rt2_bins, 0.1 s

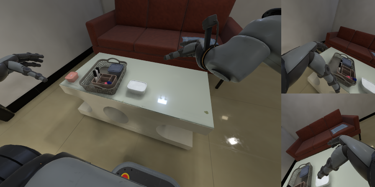R 547 14 351, 38 80 -47, 90 -44 0, 96, tips 17 -13 122, 29 106 124, 6 107 125, -18 107 121. L 361 523 291, 66 -44 -61, -63 -77 -13, 96, tips 17 26 115, 30 -116 118, 6 -118 118, -19 -117 115. Camera 125 24 550, 64 20 -74, 30 -95 0

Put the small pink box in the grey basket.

0 128 128 128 128 128 128 0 128 128 128 128 128 128 128 128 128 128 128 128 139 138 119 132 138 138 0 128 128 128 128 128 128 128 128 128 128 128 128
